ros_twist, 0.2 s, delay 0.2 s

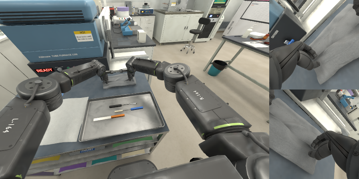R 713 -87 28, -10 0 -100, 100 0 -10, 18, tips 13 24 104, 17 54 105, 3 55 105, -11 55 102, -23 57 92. L 713 101 29, -9 0 -100, -100 1 9, 16, tips 13 -25 104, 18 -54 105, 3 -54 105, -11 -54 102, -23 -56 92. Base. Camera 134 -15 507, 68 -13 -72, -19 -98 0

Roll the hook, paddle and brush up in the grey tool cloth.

right_twist: {linear: {x: 0.027, y: 0.002, z: 0.006}, angular: {x: -0.03, y: -0.17, z: 0.00}}
right_gripper: {position: 0.027}
right_thumb: {thumb_x: 0.000, thumb_y: -0.005, thumb_z: 0.000}
right_index: {index_x: 0.000, index_y: 0.006, index_z: 0.000}
right_middle: {middle_x: 0.000, middle_y: 0.005, middle_z: 0.000}
right_ring: {ring_x: 0.000, ring_y: 0.006, ring_z: 0.000}
right_little: {little_x: 0.000, little_y: 0.005, little_z: 0.000}
left_twist: {linear: {x: 0.024, y: -0.003, z: 0.009}, angular: {x: 0.00, y: -0.16, z: 0.00}}
left_gripper: {position: 0.027}
left_thumb: {thumb_x: 0.000, thumb_y: 0.009, thumb_z: 0.000}
left_index: {index_x: 0.000, index_y: -0.010, index_z: 0.000}
left_middle: {middle_x: 0.000, middle_y: -0.010, middle_z: 0.000}
left_ring: {ring_x: 0.000, ring_y: -0.010, ring_z: 0.000}
left_little: {little_x: 0.000, little_y: -0.005, little_z: 0.000}
cmd_vel: {linear: {x: 0.000, y: 0.000}, angular: {z: 0.00}}
